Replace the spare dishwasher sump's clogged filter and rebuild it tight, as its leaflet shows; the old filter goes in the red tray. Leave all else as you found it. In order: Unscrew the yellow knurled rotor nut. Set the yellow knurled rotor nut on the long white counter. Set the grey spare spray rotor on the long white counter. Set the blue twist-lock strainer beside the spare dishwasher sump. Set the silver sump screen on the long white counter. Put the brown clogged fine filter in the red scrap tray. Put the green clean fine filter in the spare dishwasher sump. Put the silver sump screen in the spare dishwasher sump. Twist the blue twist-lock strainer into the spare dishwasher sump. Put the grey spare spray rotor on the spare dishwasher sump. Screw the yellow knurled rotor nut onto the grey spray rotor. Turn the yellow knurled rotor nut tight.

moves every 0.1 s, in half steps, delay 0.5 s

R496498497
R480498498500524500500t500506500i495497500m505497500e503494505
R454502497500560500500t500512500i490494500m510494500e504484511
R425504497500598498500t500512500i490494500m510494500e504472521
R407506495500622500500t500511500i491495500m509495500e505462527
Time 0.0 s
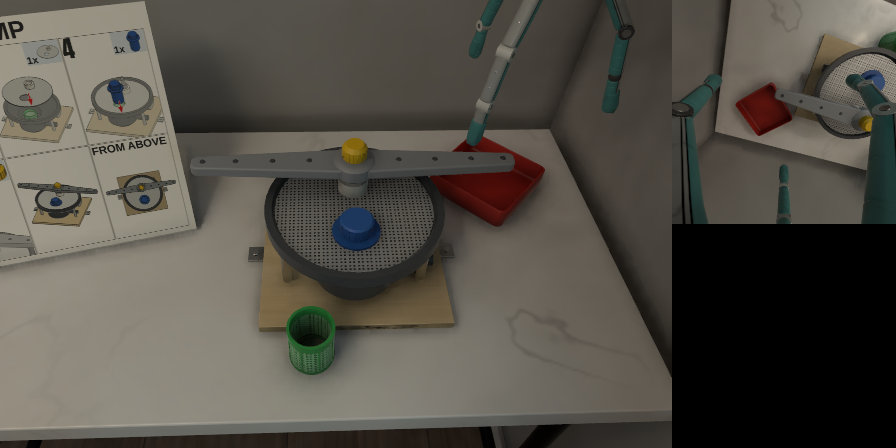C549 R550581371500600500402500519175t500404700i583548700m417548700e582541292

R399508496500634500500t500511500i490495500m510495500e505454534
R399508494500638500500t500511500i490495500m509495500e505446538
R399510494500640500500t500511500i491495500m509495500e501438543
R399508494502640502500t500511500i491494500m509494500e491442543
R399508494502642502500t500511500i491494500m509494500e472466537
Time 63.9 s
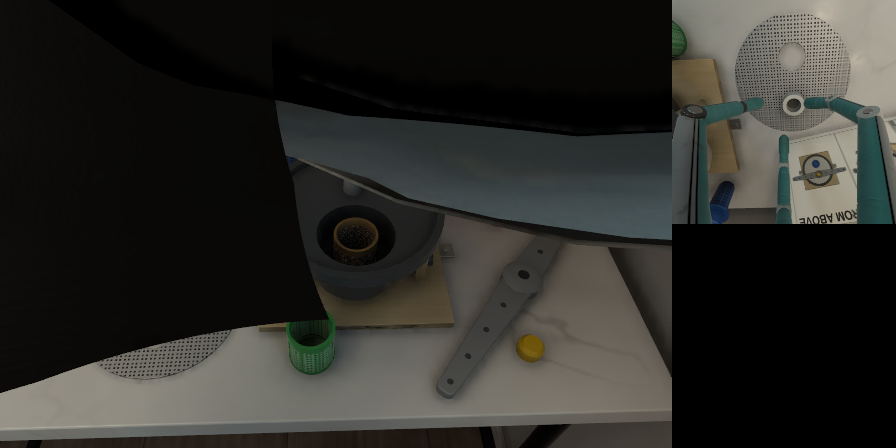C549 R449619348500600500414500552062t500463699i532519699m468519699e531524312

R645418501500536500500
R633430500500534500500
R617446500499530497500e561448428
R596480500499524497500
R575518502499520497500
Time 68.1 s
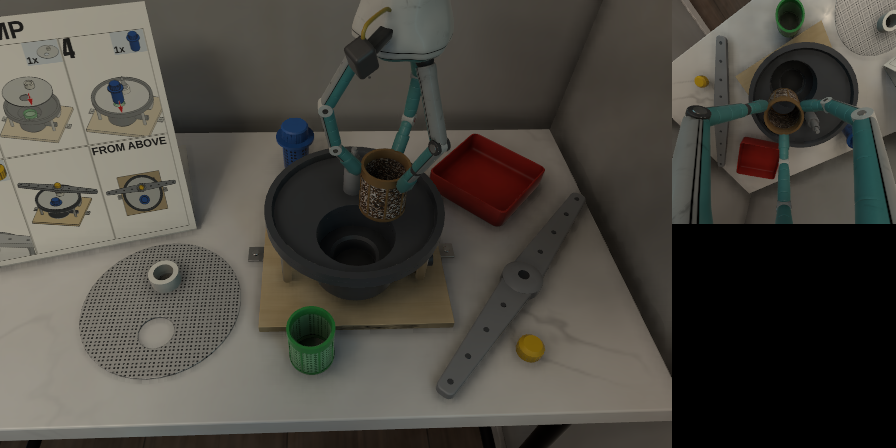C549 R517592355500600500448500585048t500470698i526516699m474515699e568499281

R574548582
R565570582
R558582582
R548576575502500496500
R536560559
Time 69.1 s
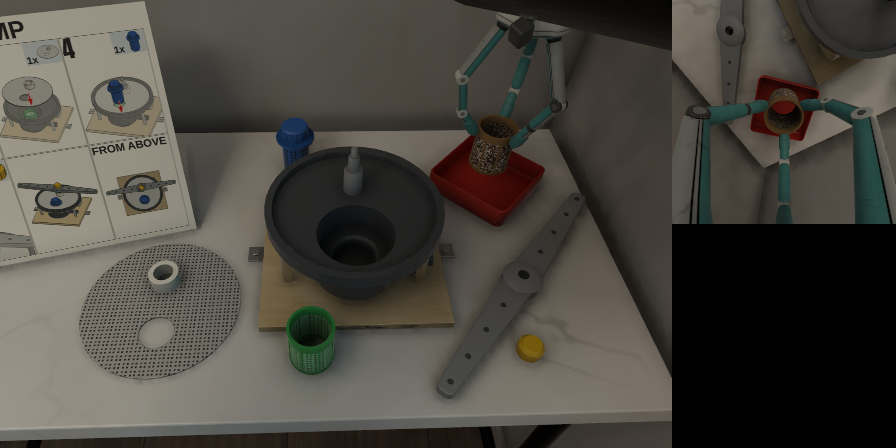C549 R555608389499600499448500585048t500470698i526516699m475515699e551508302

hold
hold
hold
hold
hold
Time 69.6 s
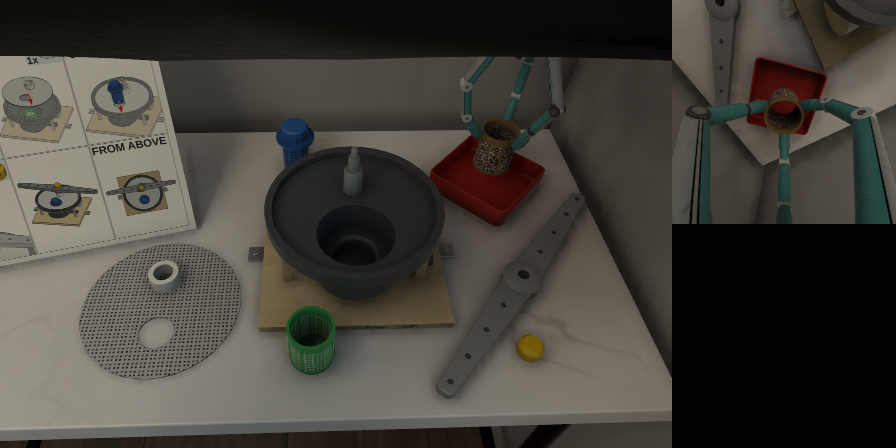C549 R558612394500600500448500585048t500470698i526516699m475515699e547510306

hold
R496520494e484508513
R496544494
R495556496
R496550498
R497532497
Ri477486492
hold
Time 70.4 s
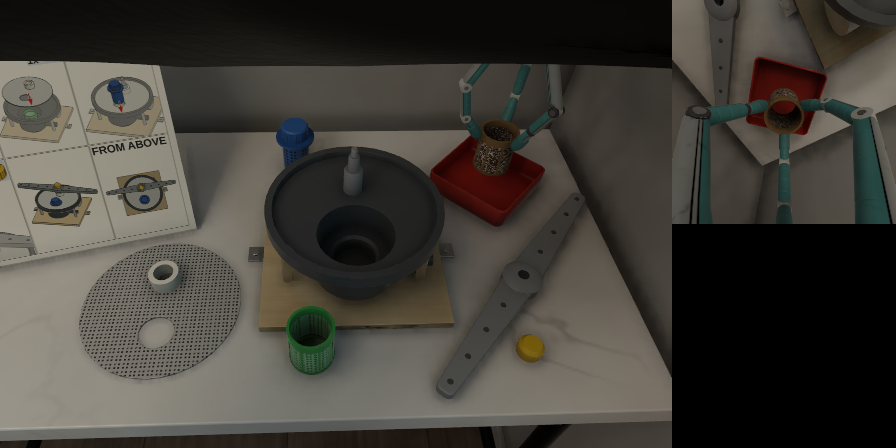C549 R558614393500600500448500585048t500470698i526516699m475515699e546511306

hold
hold
Rt500508498i489493497m511493497
R497498497t500499500i500500501m500500501
Ri501500500m499501500
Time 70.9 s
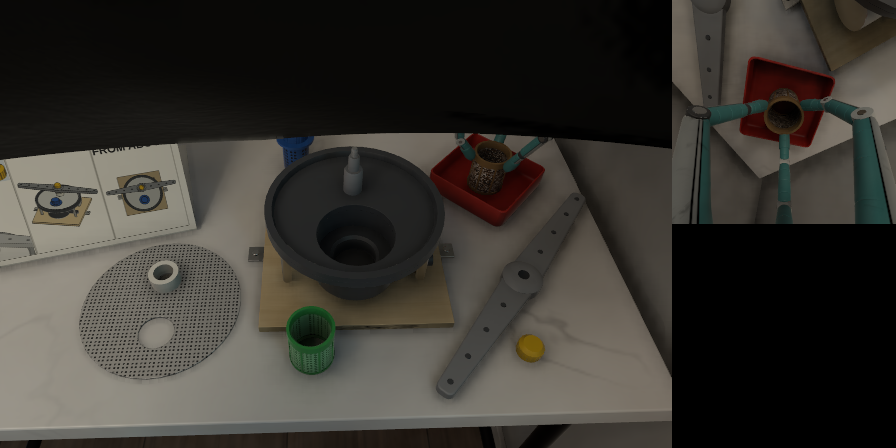C549 R557623394500600500448500585048t500470698i526516699m474515699e542514308

Rt500499500i501501500m499501500
Rt500499500i501501499m499501499
R498490495t500498500i502501500m498501500
R496466494t500493500i506503500m494503500
R493440491m494503501
R479428478502506501500t500496501
R462428457502514501500t500499501i502501500m498501500
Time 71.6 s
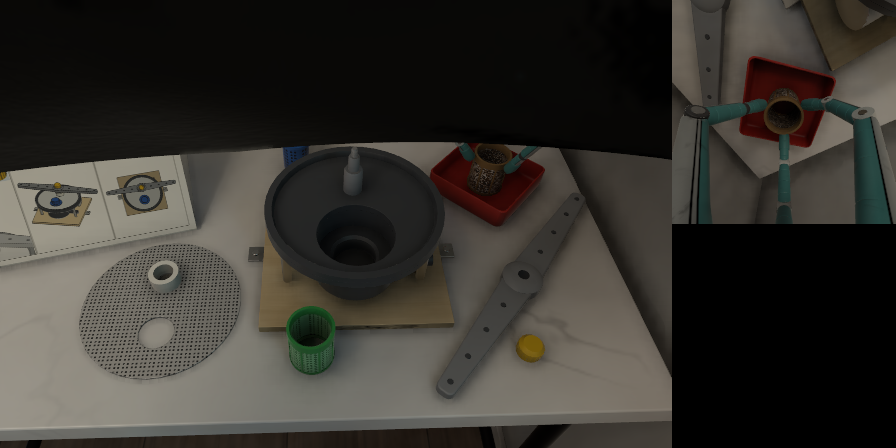C549 R557623394500600500448500585052t500467699i528517699m472516699e541515309

R437436429500524500500
R414440406499532502500e576464419
R398446389499538502500e570466417
R388452380499540502500e560468421
R384458376499542502500e548476429
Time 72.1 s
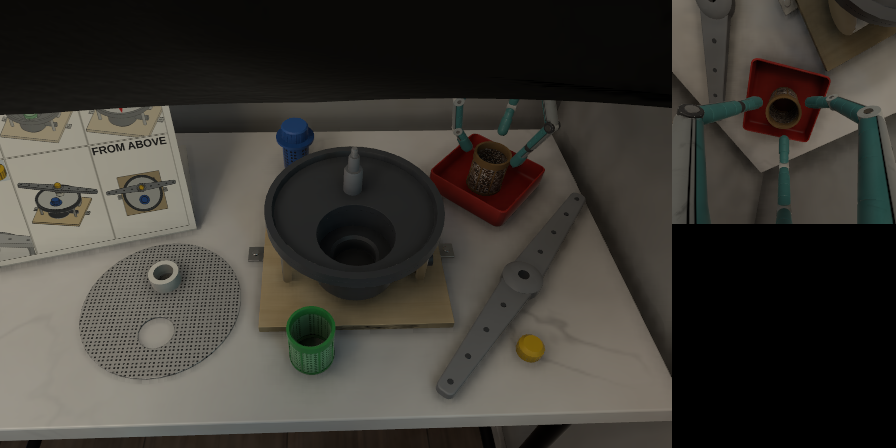C549 R556615392500600500449500586066t500460699i534520699m466520700e550510303

R384462376497542501500e538482436
R388468380497542501500e528488449
R394478387499540502500e523490457
R395494385499540502500
R390508381499542502500
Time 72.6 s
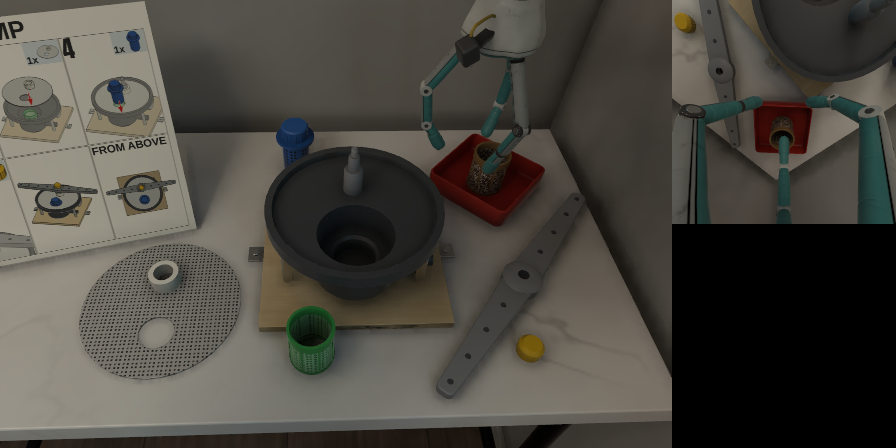C549 R538604373501600501471499596067t500460700i534520699m466520699e564503286

R385518377497542501500
R385522379497542501500
R393522389499540502500
R408524404499534502500
R433540428499526502500
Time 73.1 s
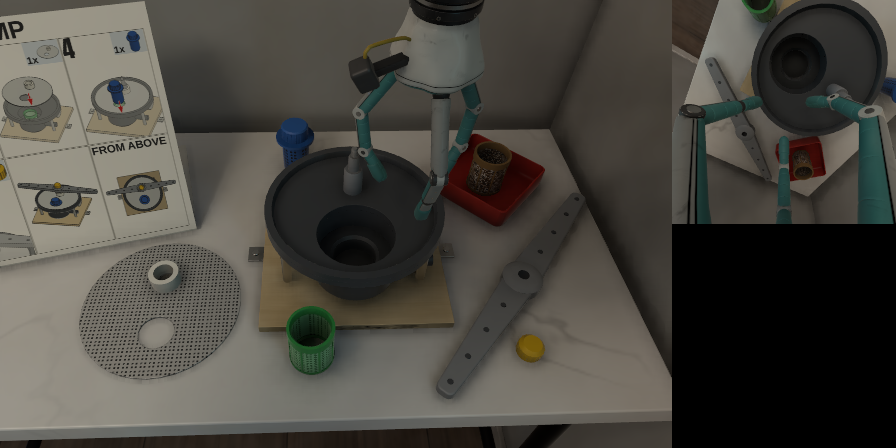C549 R517600349501600501499499600067t500460700i534520699m466520699e569501277

R453556452499516502500
R474566474
R488562486500504500500e491524501
R496542494e496512500
Re501502498
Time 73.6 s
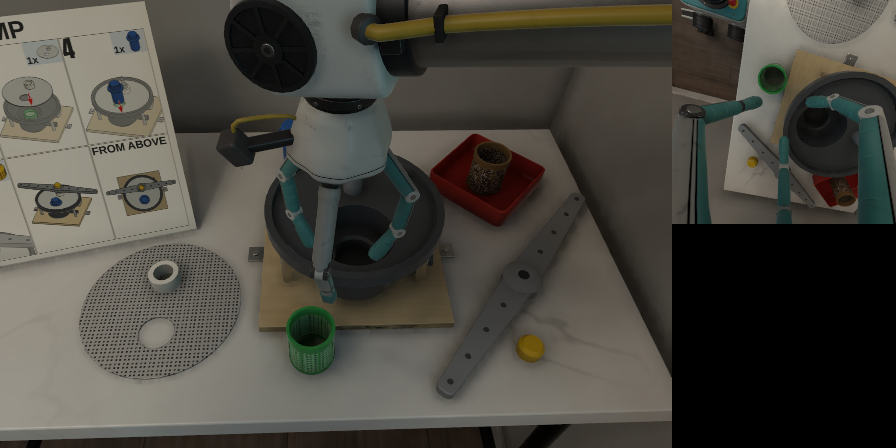C549 R496604326501600500526499596067t500460700i534520699m466520699e568508276

hold
hold
hold
hold
R498498499
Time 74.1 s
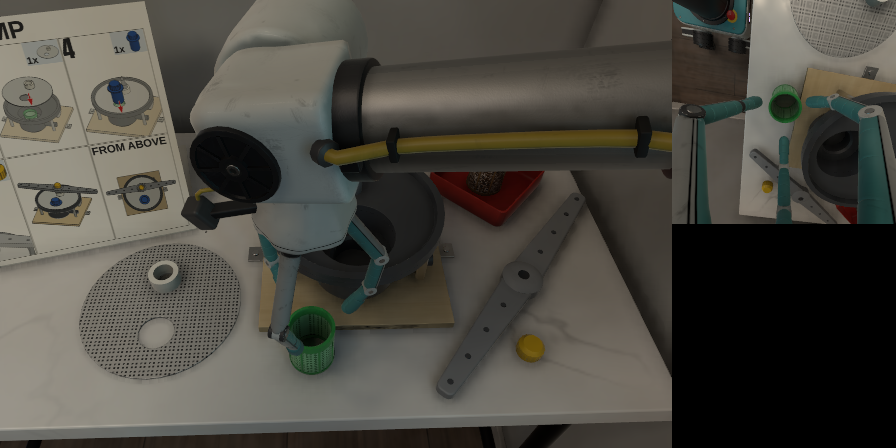C549 R492616322500600500532500595067t500460700i534520699m466520699e565514277

hold
R497500501
hold
R498498499
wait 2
R498514499
R498530499
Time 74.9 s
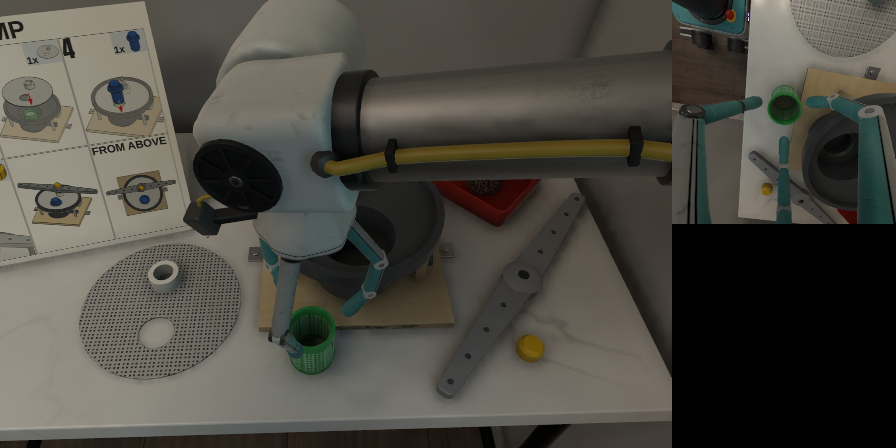C549 R492617322500600500532500595067t500460700i534520699m466520699e565514277

R498540499
R499536497
R499522497
hold
hold
hold
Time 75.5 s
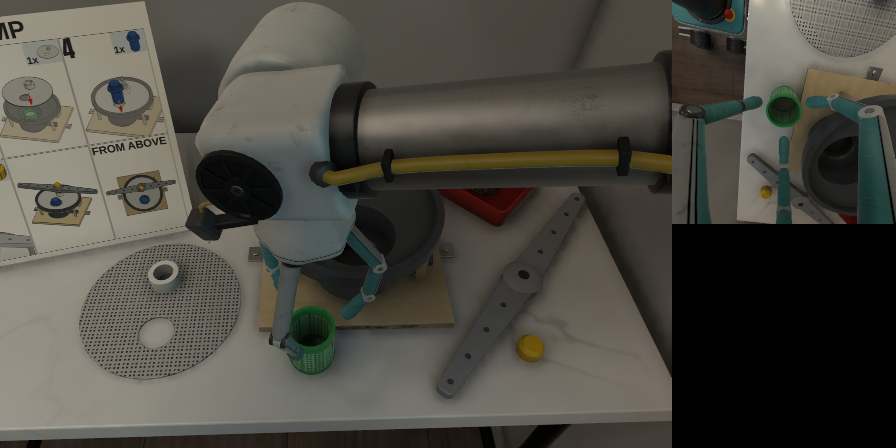C549 R492619322500600500532500595067t500460700i534520699m466520699e565515278

hold
Rt500506500i496497500m504497500
Rt500511500i491494500m509495500
Rt500503500i496497500m504498500
Rt500508498i488493498m512494498
Rt500515496i481489495m519489495
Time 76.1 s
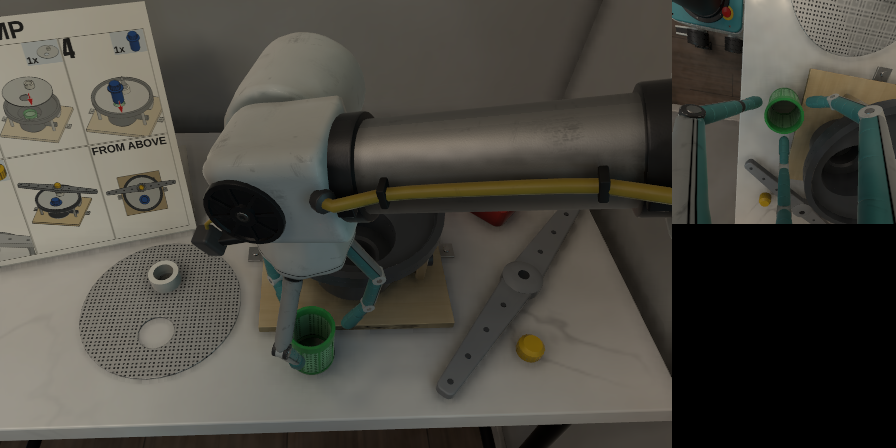C549 R492623322500600500532500595067t500460700i534520699m466520699e564517278

Rt500519495i477487493m523487493
R496482498
R496450498i478487493
R498408499i478486493
R498370499e526440490
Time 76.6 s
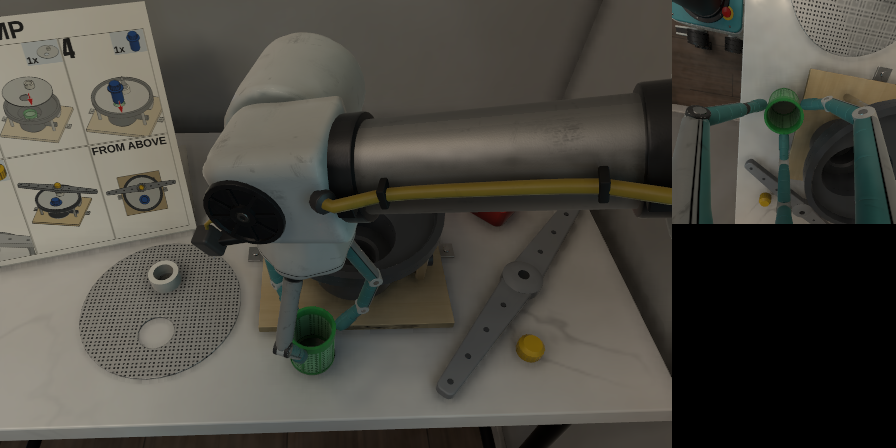C549 R492623322500600500532500595049t500469699i527515699m474515699e564517278

R499356502e529432488
R502364505e524438491
R510392522500504500500e515450496
R523426549498510499500e509464504
R538454579498516499500e500474515
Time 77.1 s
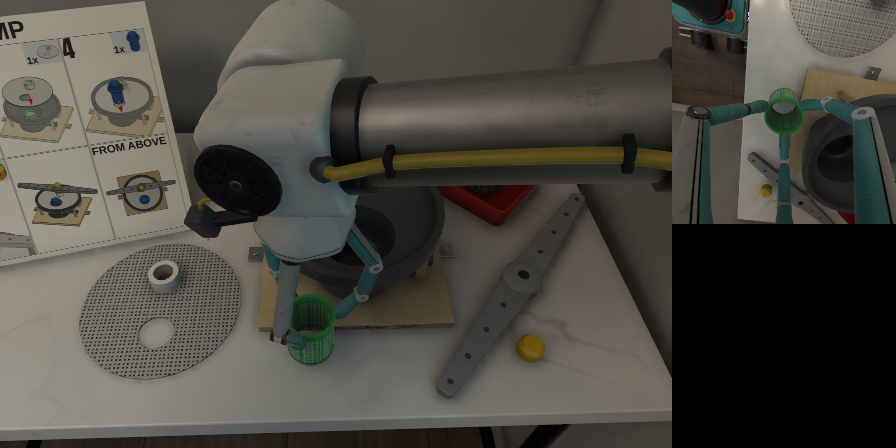C549 R492612322500600500532500595048t500470698i527516699m474516699e566512277

R551476609498520499500
R556494618500520500500
R551510609500520500500
R540534580502514501500
R523562549502510501500
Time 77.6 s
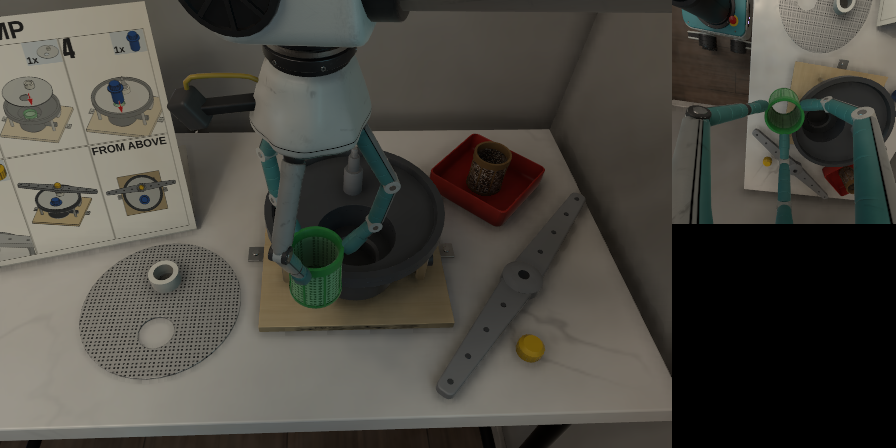C549 R495592329500600500536500593048t500470698i527516699m474516699e569503277

R512578523
R503580508
R499560502
R498534499
R497512497501500498500
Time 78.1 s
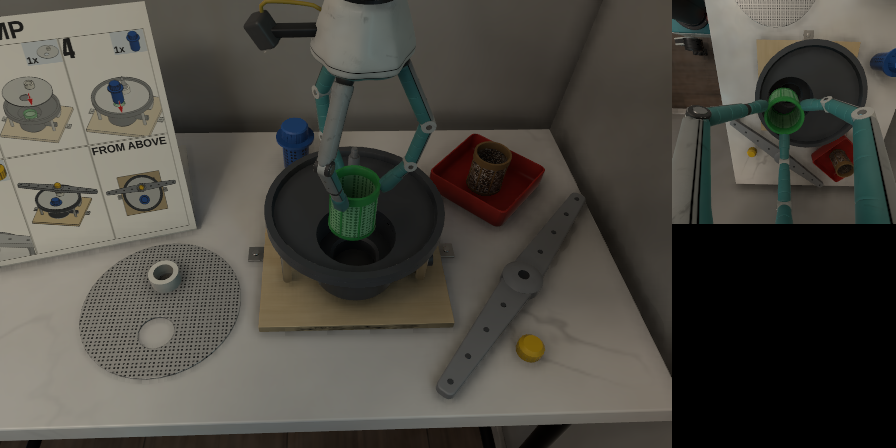C549 R505595349499600500547501588048t500470698i527516699m474516699e566504283

hold
hold
hold
R498508499
R496518498
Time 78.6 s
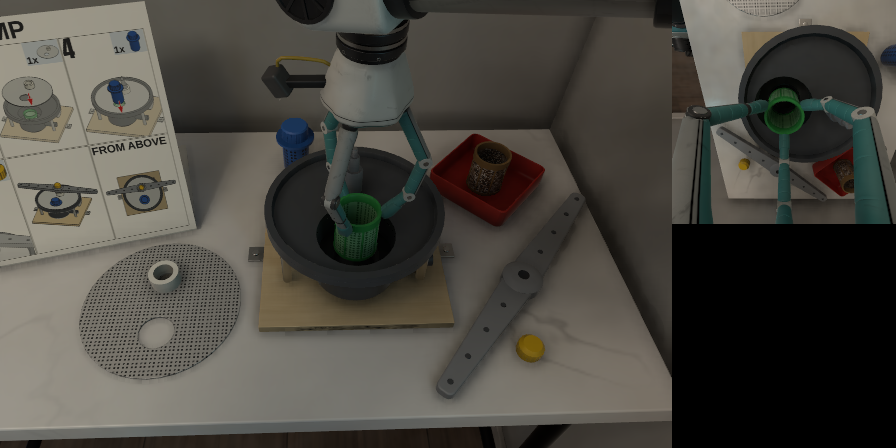C549 R505607350500600500548500588048t500470698i527516699m474516699e564509284

R497528497e497506501
R497532497e497506501
R499534497
R498532499
R498530499
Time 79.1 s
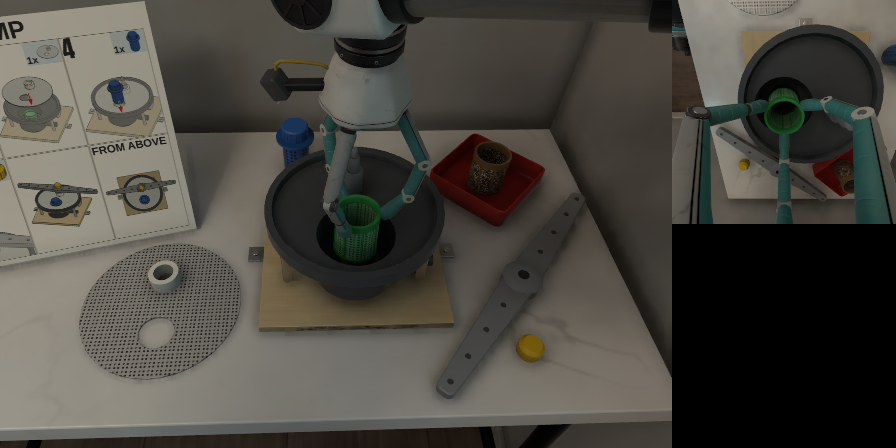C549 R505608350500600500548500588048t500470698i527516699m474516699e563510284

R499524497
R499514497502500501500t500516497i477486493m522487493
hold
hold
hold
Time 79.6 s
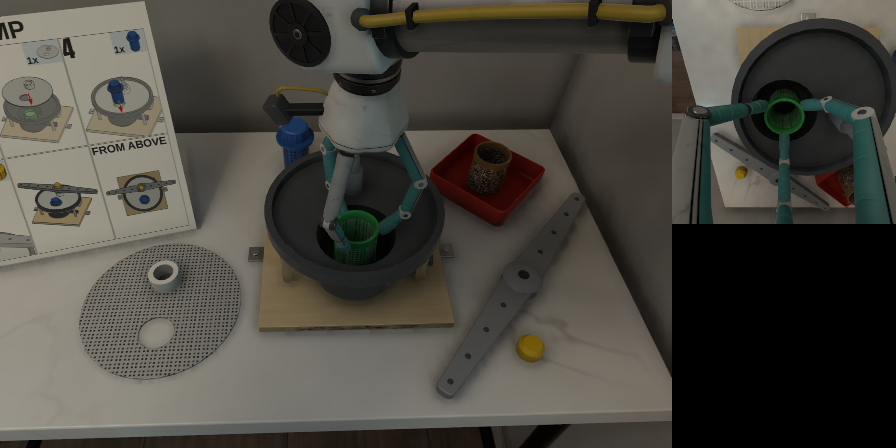C549 R505615350500600500548500588048t500470698i527516699m474516699e562512285

Rt500512497i483490495m516490495
Rt500504499i494497499m506497499
R498496499t500499500i501500500m500501500
Rt500499500i501501500m499501500
Rt500498500i501501500m498501500
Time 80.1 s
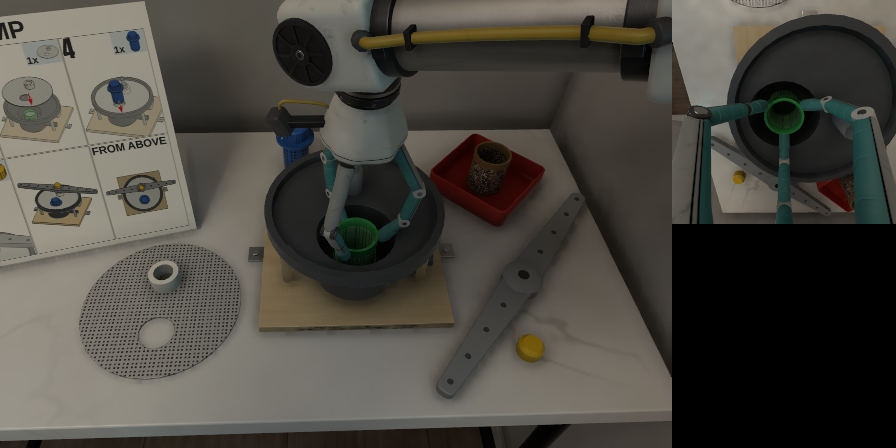C549 R505617350500600500548500588050t500469699i528516699m474516699e562513285

R496492498t500498500i501501500m498501500
R497466497t500497500i503501500m498501500
R497434497m498501500
R498396499i502501500m498501500
R496376498t500499500m498501500
R488378497498492499500
R474398495498482499500e508460508
R453432497498466499500t500499501m499500501
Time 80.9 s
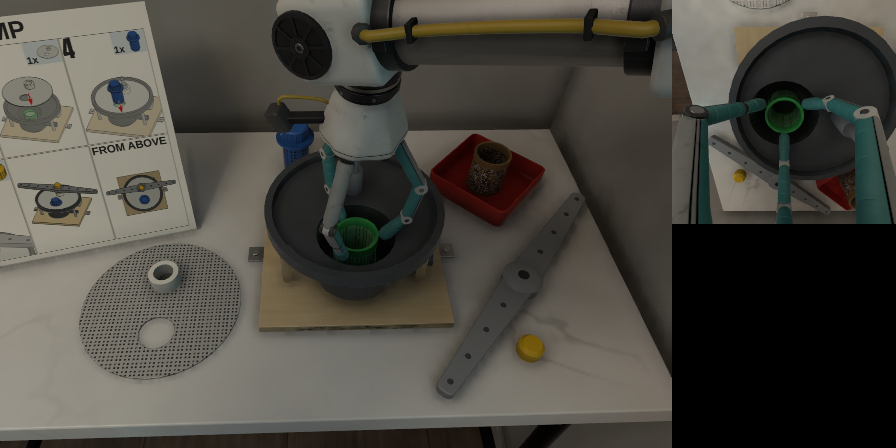C549 R505613350500600501548500588057t500465699i531517699m471517699e563511284

R429466498498450499500
R401506497498430499500
R378536495500412500500
R361556495500400500500
R352566495500392500500
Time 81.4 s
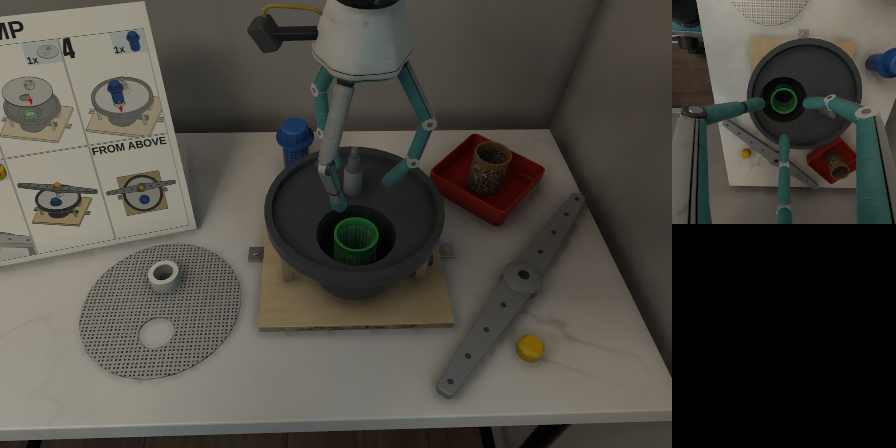C549 R502592350500600501541499591060t500464699i531518699m469519699e565503285

R352568495500392500500e411546579
R356568495502396501500e409540574
R372574495502406501500
R389582494502418501500
R405592494502430501500
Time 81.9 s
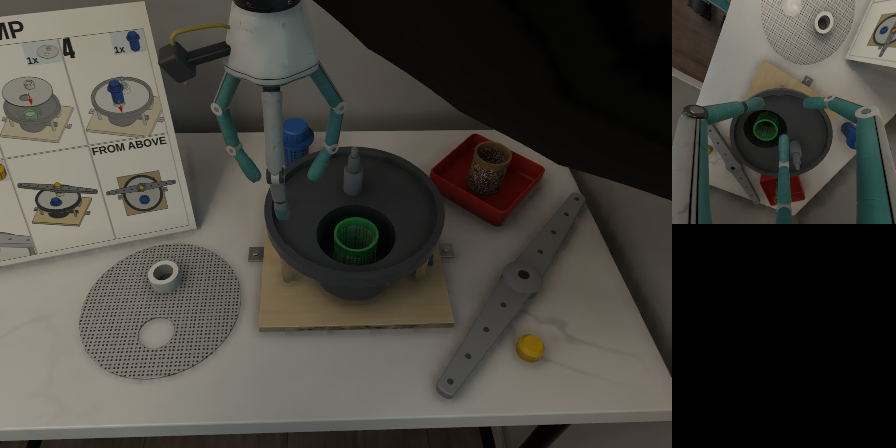C549 R482597349500600500489500599060t500463700i531518699m468518700e557509295

R417594495502440501500
R434582496502452501500
R450562496502464501500
R468536497502478501500
R484516497
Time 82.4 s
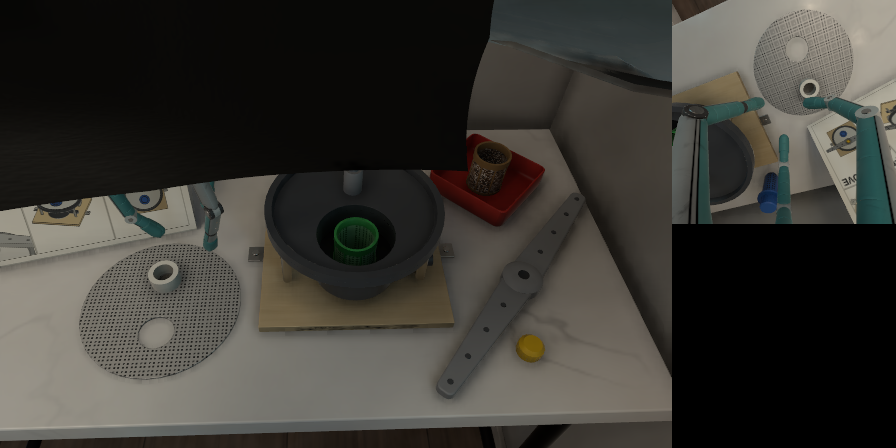C549 R455613349500600500429500571060t500463700i531518699m468518700e537518310

hold
hold
hold
R498518499t500501500i499500500m502499500
R498536499t500506499i493496499m508495499
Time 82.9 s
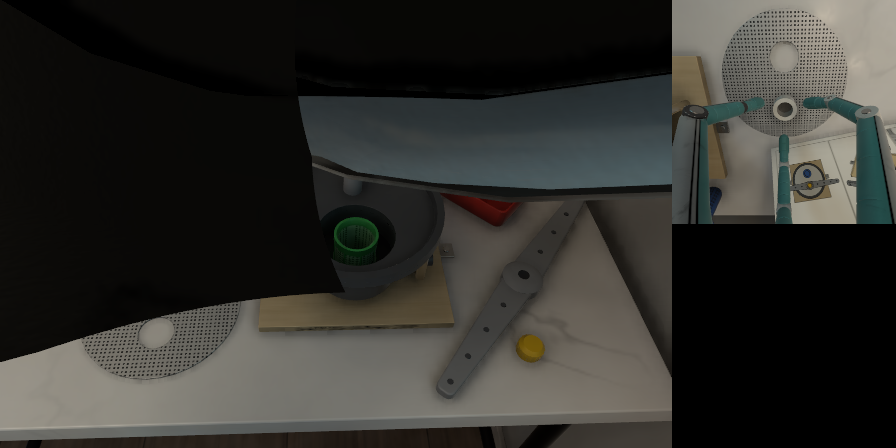C549 R444627348500600500412500547060t500463700i531518699m468518700e524526314

R499546497t500503500i498499500m502499500
R499542497t500505499i496497499m505497499
R499526497t500500501i501501501m499501500
Re497500503
hold
Rt500500499
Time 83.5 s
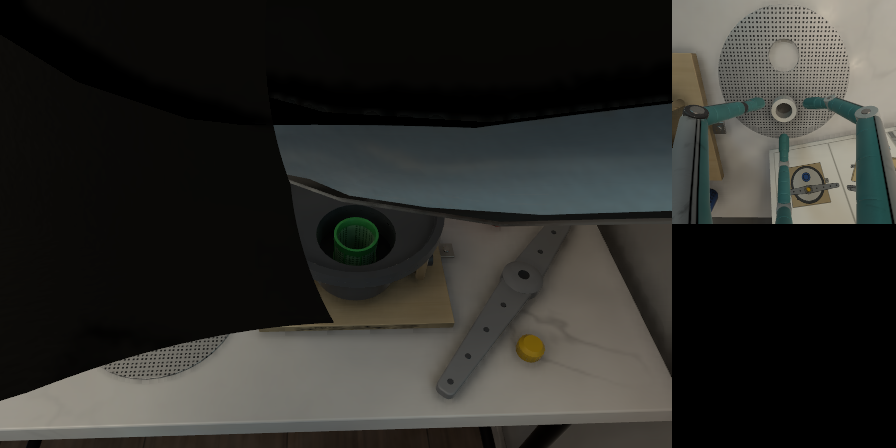C549 R444631348500600500412500547051t500467699i528516699m473516699e523529314

R498498499t500500499
hold
Rt500506500i495497500m504497500
Rt500511500i490494500m509494500
Rt500502500i499499499m501499500
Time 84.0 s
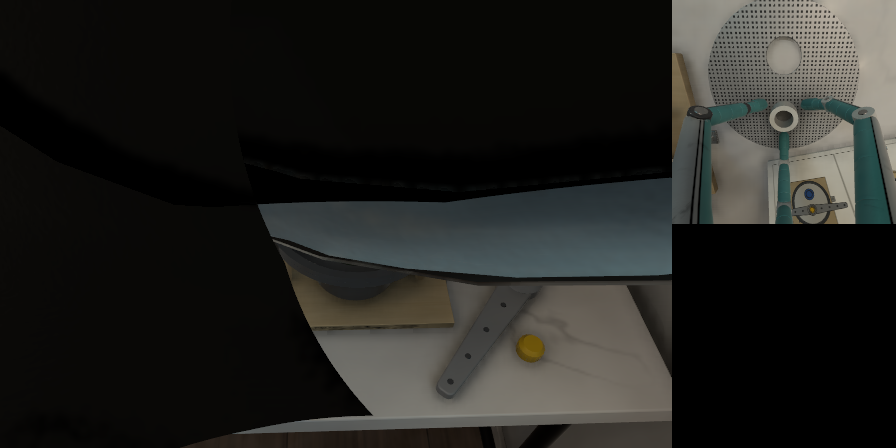C549 R444635348500600500412500547052t500467700i528517700m473516699e522530314

Rt500505499i492495498m508496498
Rt500513496i483490494m517491494
Rt500522494i473484491m527485491
Rt500520494i475485491m525486491
hold
R499480497m524485491
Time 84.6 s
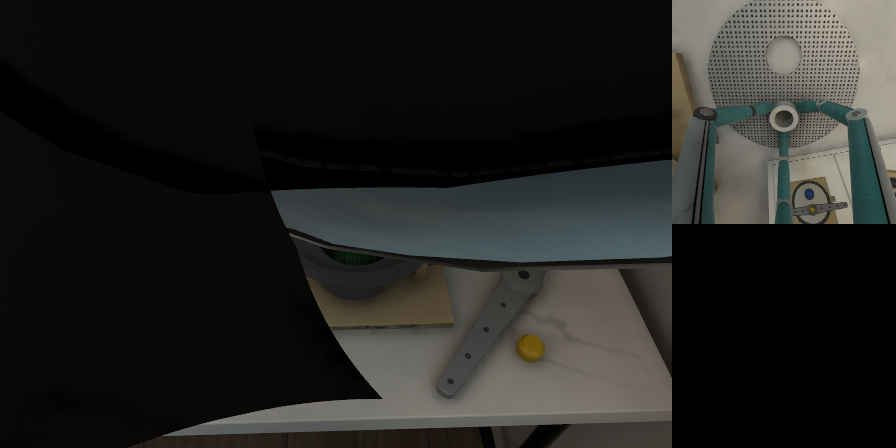C549 R444635348500600500412500547040t500474699i523513699m477513699e522529314

R499450497
R498412499
R498378499
R504370500498500499500
R517378505
R545398513e548438499
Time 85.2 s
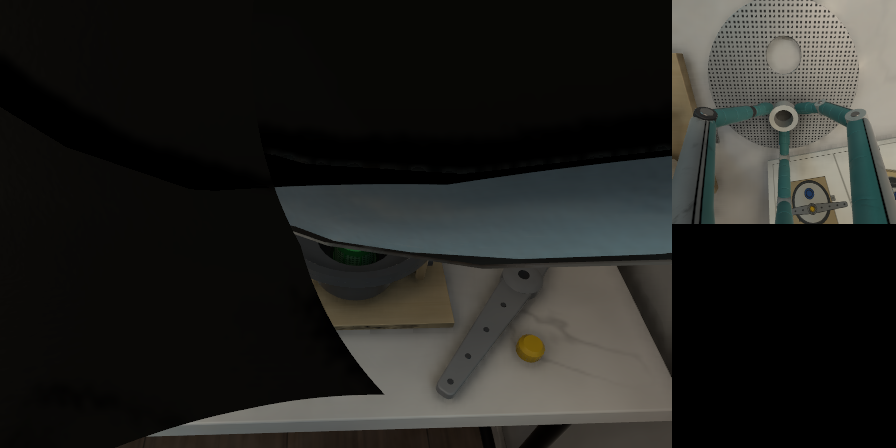C549 R444633348500600500412499547032t500477698i519512699m481511698e523528314

R579408523i474487490e568434484
R609412534e583430468
R629412540e591430456
R630418541e583436453
R621430537498502499500e572444455
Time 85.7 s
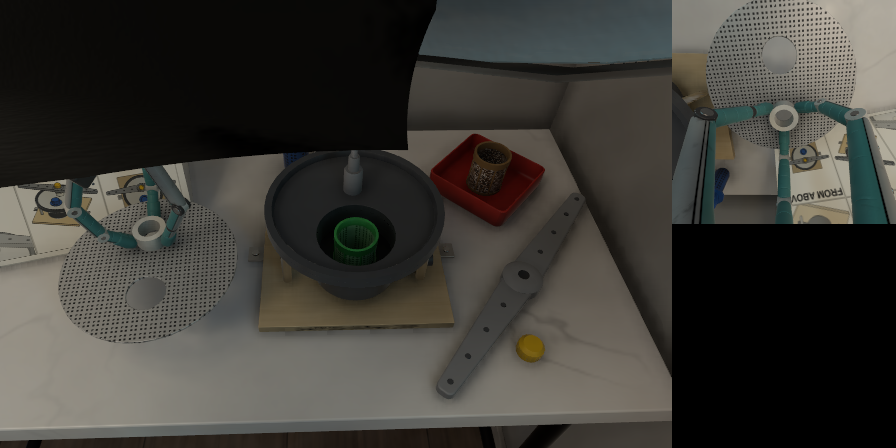C549 R445612349500600501412499547032t500477698i520511699m481511698e528520316

R619448538
R626468541
R632488544
R634502542
R618512535
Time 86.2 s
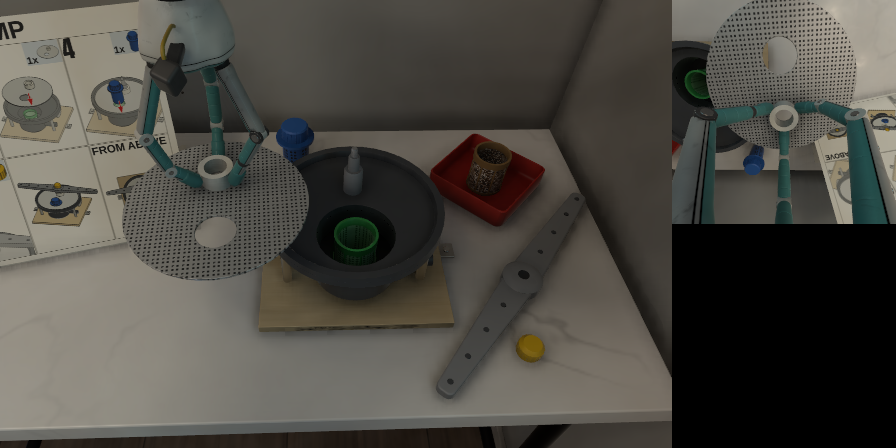C549 R471594357499600500412499547032t500477698i520511699m481511698e547504308

R592516529501502498500
R559514519
R531508509
hold
hold
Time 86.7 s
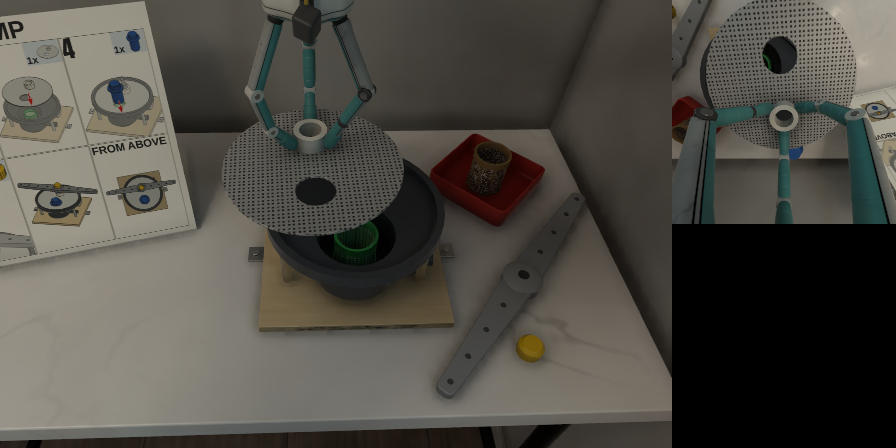C549 R497591366499600499412500548032t500477698i520511699m481511698e556500299

hold
hold
R496502498500502500500e500498500
R496508498500506500500e499498502
R496514498500508500500
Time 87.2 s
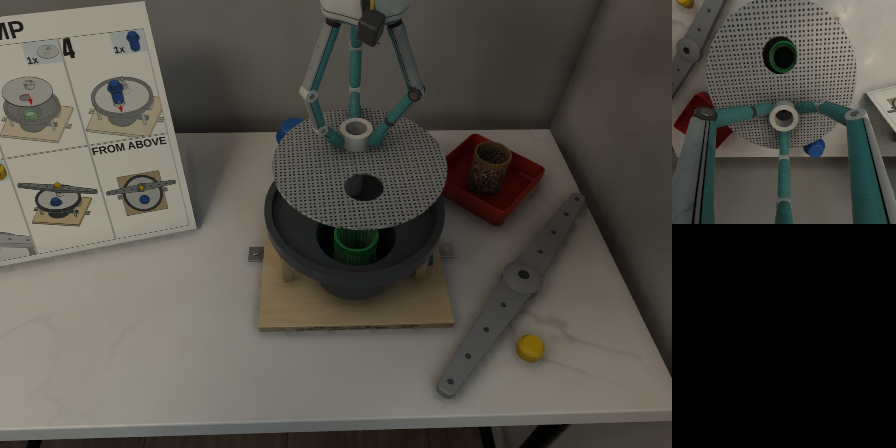C549 R505593369500600500412500548032t500477698i520511699m481511698e558500297

R496518498500510500500
R496526498i473487489m523484491
R497538497
R497548497
R496552498
R496554498
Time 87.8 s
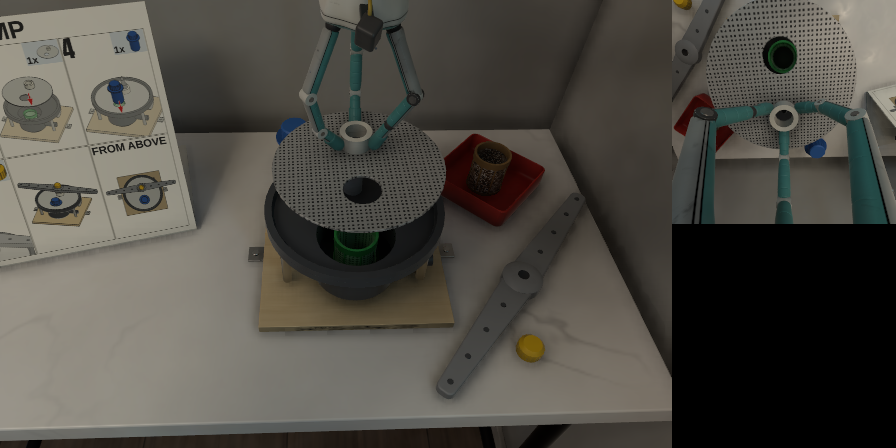C549 R505595369500600500414500551032t500477698i520511699m481511698e558500297

R497552497
R499546497i475486490m525486490
R499536497
hold
R499508497
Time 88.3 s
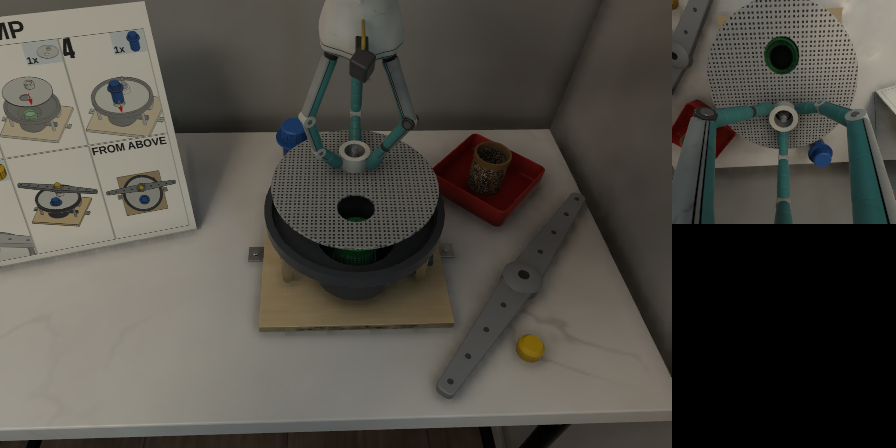C549 R505604369500600500415500553032t500477698i519511698m480510699e556505298

hold
hold
hold
hold
Rt500509498i487493496m513493496
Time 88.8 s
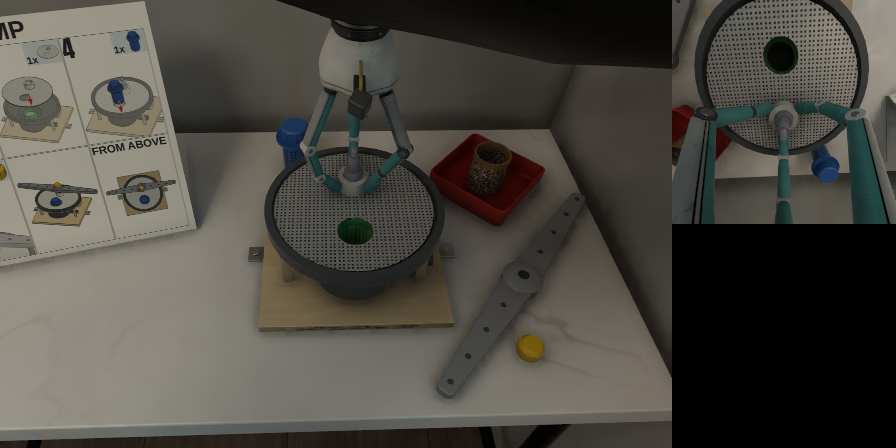C549 R505613369500600500415500553032t500477698i519511698m480511698e554508299

Rt500499500i500500501m500500501
R497496497i501500500m499500500
Rt500499500i501501500m499500500
Rt500499500i501501499m499500499
R498492499t500498500i502501500m498501500
R498466499t500491500i508504500m492505500
R498436499
R498404499e518456493
R496388500500498500500t500499501
R491392511500484500500i501501501
R480412526500466500500
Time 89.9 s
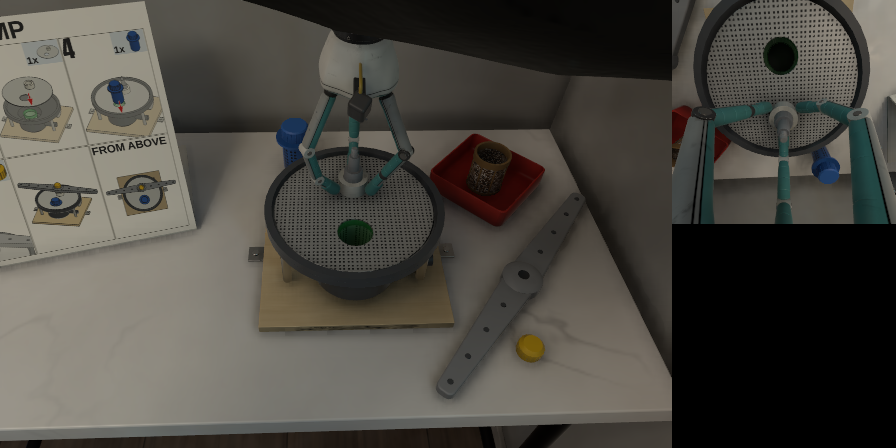C549 R505612369500600500415500553039t500474699i522513699m477513699e555507299

R468448549500440500500
R455480570500418500500t500499500
R447506582499402497500e432504573
R443524587501396498500e421510577
R444548589501392498500e411520575
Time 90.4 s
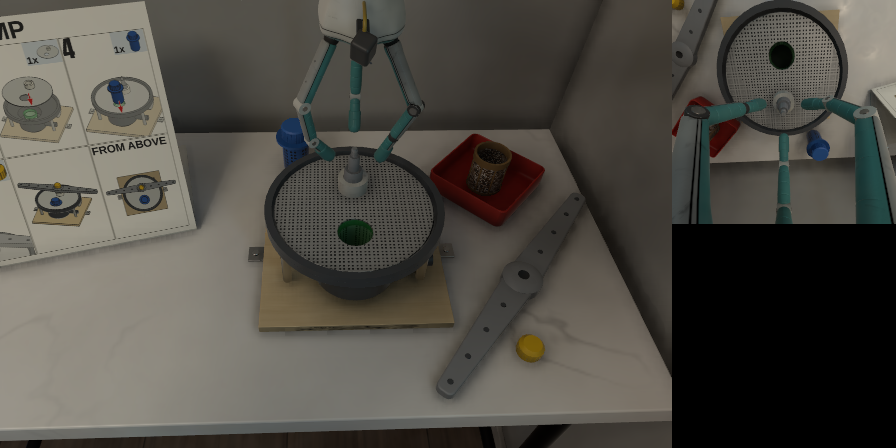C549 R504596370500600500414500551055t500466700i529517699m470517699e557500298

R446572586500392500500e403534569
R447582582502396501500e398540565
R452582577503406499500
R460568563504422500500
R469550546503440499500
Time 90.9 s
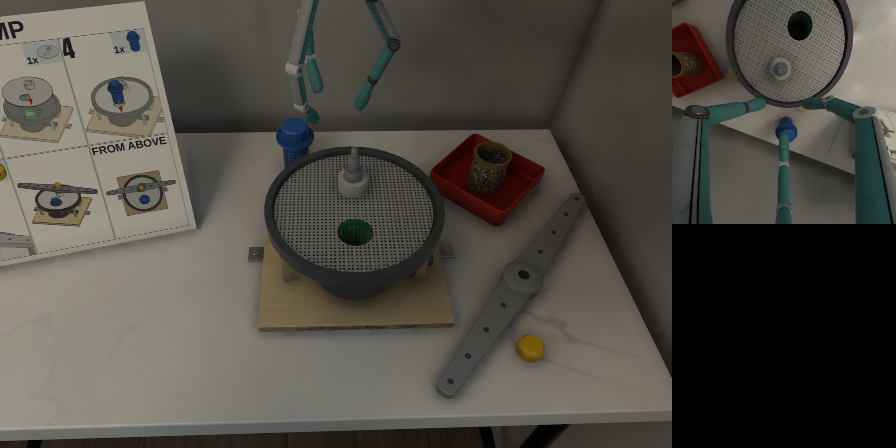C549 R495592385500600500400500491056t500465700i530517700m470517699e543500312

R483530525503464499500
hold
hold
hold
hold
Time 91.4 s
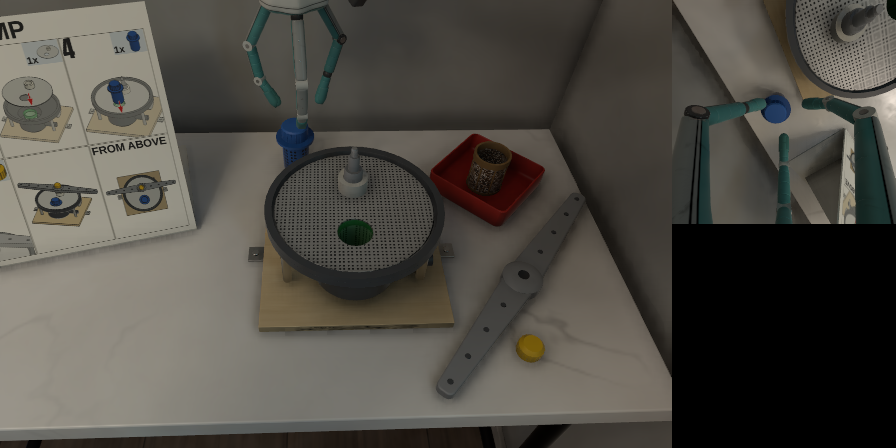C549 R485608401500600499427499432056t500465700i530517700m470517699e523507323

R499518497
R501538498
R501548498
R501544498
R501526498
